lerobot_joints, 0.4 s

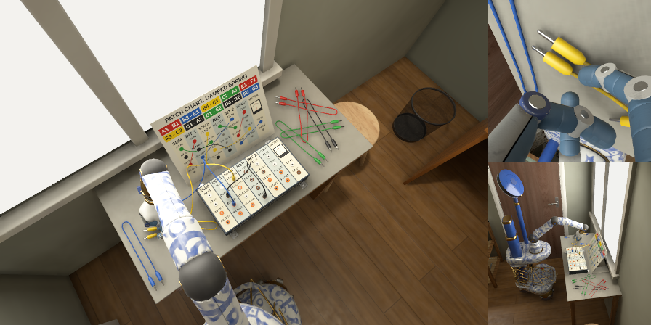R joints 8 44 4 72 20 87 106, 542 47 29, -32 41 -85, -46 -85 -23, 26, tips 0 28 102, 15 9 146, -15 9 146. Torso joints 329. Base. Camera 264 -94 995, 30 -22 -93, -58 -82 1
{"j1.pos": 8.1, "j2.pos": 43.6, "j3.pos": 4.2, "j4.pos": 71.7, "j5.pos": 19.6, "j6.pos": 87.4, "j7.pos": 105.7, "grip.pos": 19, "thumb_x.pos": 0.0, "thumb_y.pos": 28.3, "thumb_z.pos": 102.3, "index_x.pos": 15.4, "index_y.pos": 9.0, "index_z.pos": 146.3, "middle_x.pos": -15.0, "middle_y.pos": 9.2, "middle_z.pos": 146.2, "t1.pos": 328.8, "forward.pos": 0.0, "left.pos": 0.0, "turn_left.pos": 0.0}

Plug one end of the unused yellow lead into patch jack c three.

{"j1.pos": 8.2, "j2.pos": 48.5, "j3.pos": 3.8, "j4.pos": 63.7, "j5.pos": 19.2, "j6.pos": 90.6, "j7.pos": 106.2, "grip.pos": 18, "thumb_x.pos": 0.0, "thumb_y.pos": 28.2, "thumb_z.pos": 102.0, "index_x.pos": 15.2, "index_y.pos": 8.8, "index_z.pos": 145.8, "middle_x.pos": -14.9, "middle_y.pos": 9.1, "middle_z.pos": 146.2, "t1.pos": 328.8, "forward.pos": -0.1, "left.pos": 0.0, "turn_left.pos": 0.0}
